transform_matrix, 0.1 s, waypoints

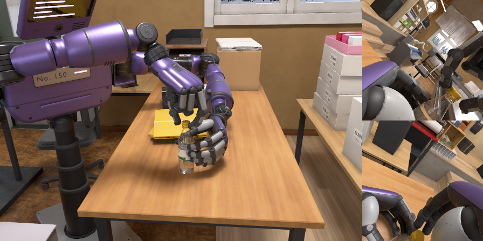R 763 222 1162, 1 -3 -100, 92 40 -1, 37, tips 26 50 217, 42 114 220, 11 113 219, -17 69 110, -37 67 99. L 764 228 1058, -8 -99 -10, -100 8 0, 51, tips 27 -41 218, 37 -118 220, 7 -118 219, -22 -119 212, -48 -118 191. Camera 1604 -467 1616, -72 57 -39, 63 78 -2
right matrix: -0.403 0.915 0.006 0.763 0.915 0.403 -0.030 0.222 -0.030 -0.007 -1.000 1.162; gripper: 0.037; thumb: 0.026 0.050 0.217; index: 0.042 0.114 0.220; middle: 0.011 0.113 0.219; ring: -0.017 0.069 0.110; little: -0.037 0.067 0.099
left matrix: -0.003 -0.997 -0.079 0.764 -0.101 0.079 -0.992 0.228 0.995 0.005 -0.101 1.058; gripper: 0.051; thumb: 0.027 -0.041 0.218; index: 0.037 -0.118 0.220; middle: 0.007 -0.118 0.219; ring: -0.022 -0.119 0.212; little: -0.048 -0.118 0.191

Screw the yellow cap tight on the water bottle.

right matrix: -0.806 0.592 0.001 0.764 0.592 0.806 0.000 0.222 -0.001 0.000 -1.000 1.163; gripper: 0.025; thumb: 0.026 0.056 0.218; index: 0.041 0.106 0.220; middle: 0.011 0.107 0.219; ring: -0.017 0.071 0.115; little: -0.037 0.068 0.104
left matrix: -0.009 -0.997 -0.079 0.764 -0.096 0.079 -0.992 0.229 0.995 -0.002 -0.097 1.058; gripper: 0.036; thumb: 0.026 -0.059 0.214; index: 0.036 -0.107 0.217; middle: 0.007 -0.114 0.218; ring: -0.021 -0.117 0.212; little: -0.048 -0.117 0.191
